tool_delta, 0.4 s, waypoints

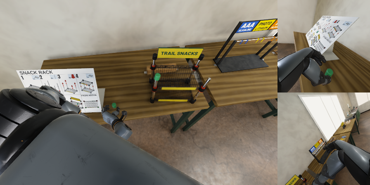R 582 258 95, -42 37 83, 89 -1 46, 96, tips 17 -13 122, 29 106 123, 6 107 125, -18 107 121. L -166 724 334, 6 58 82, 100 1 -8, 46, tips 17 -16 124, 26 -78 125, 6 -78 124, -13 -40 66. Base. Camera 780, 0 85 53, 100 0 0

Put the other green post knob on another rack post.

R500500500t500500500i500499501m500500500r500499501 L492495550502500498499t500500500i500500500m500500500r500500499
